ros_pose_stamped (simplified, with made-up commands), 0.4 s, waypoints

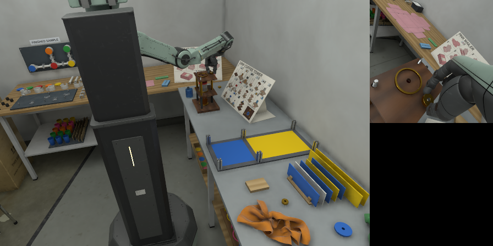R 484 -561 261, 0 0 -100, 94 34 0, 5, tips 8 38 149, 32 71 150, 8 54 85, -13 50 74. Base. Camera -1051 -116 885, 83 -13 -54, -19 -98 -7
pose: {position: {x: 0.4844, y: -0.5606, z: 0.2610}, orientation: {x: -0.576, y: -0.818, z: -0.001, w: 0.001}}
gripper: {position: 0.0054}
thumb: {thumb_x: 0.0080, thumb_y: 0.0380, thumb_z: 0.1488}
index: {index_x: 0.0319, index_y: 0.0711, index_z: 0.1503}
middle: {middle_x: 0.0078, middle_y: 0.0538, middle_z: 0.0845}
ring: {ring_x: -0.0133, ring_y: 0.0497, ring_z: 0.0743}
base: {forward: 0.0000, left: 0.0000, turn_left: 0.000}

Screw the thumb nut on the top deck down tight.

pose: {position: {x: 0.4844, y: -0.5609, z: 0.2610}, orientation: {x: -0.576, y: -0.817, z: 0.000, w: 0.001}}
gripper: {position: 0.0000}
thumb: {thumb_x: 0.0235, thumb_y: 0.0431, thumb_z: 0.1468}
index: {index_x: 0.0226, index_y: 0.0664, index_z: 0.1485}
middle: {middle_x: 0.0078, middle_y: 0.0538, middle_z: 0.0837}
ring: {ring_x: -0.0133, ring_y: 0.0497, ring_z: 0.0744}
base: {forward: -0.0002, left: 0.0000, turn_left: 0.000}
